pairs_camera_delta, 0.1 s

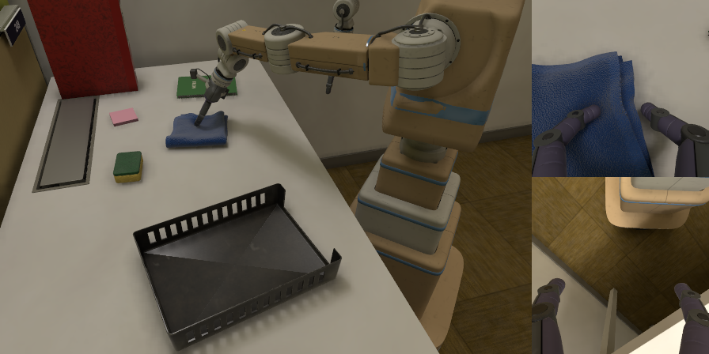R 238 -322 1332, 0 77 64, -50 55 -67, 126, tips 0 -74 146, 0 74 147. L -205 -188 1244, -49 61 63, 14 -66 74, 47, tips 0 32 146, 0 -31 146. Camera 672, 0 -77 -64

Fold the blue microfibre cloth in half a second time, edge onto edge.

R: position x=+0 y=+0 z=+0 index index_x=+0 index_y=+0 index_z=+0 | L: position x=+0 y=+2 z=+0 rotation rx=+0.3 ry=+0.0 rz=-0.1 grip=+1 thumb thumb_x=+0 thumb_y=+0 thumb_z=+0 index index_x=+0 index_y=+0 index_z=+1
